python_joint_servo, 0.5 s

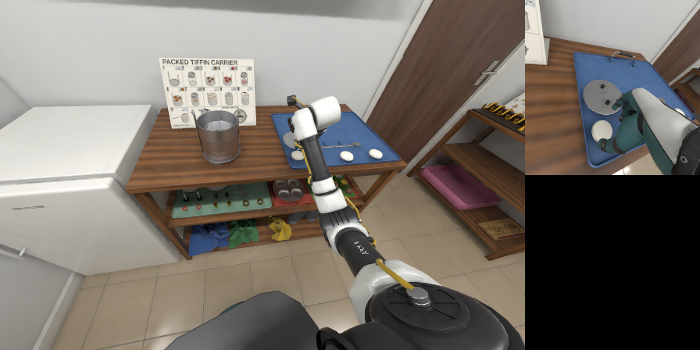R joints 43 29 99 7 -99 53, 580 -442 96, 21 14 -97, 60 -80 1, 43, tips 15 7 125, 15 86 126, 6 44 74, -10 40 66, -21 39 60. Torso joints 233. Base. Head -25 40. Camera 136 -41 507, 60 -32 -73, -42 -91 6
arm.servo_j([0.743, 0.509, 1.730, 0.131, -1.731, 0.918])
arm.gripper.move(0.043)
arm.move_thumb(0.015, 0.007, 0.125)
arm.move_index(0.015, 0.086, 0.126)
arm.move_middle(0.006, 0.044, 0.074)
arm.move_ring(-0.010, 0.040, 0.066)
arm.move_little(-0.021, 0.039, 0.060)
torso.move(0.233)
base.move(0.000, 0.000, 0.000)
head.move(-0.439, 0.699)

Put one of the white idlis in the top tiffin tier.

arm.servo_j([0.700, 0.520, 1.719, 0.134, -1.691, 0.958])
arm.move_thumb(0.015, 0.008, 0.125)
arm.move_index(0.015, 0.086, 0.125)
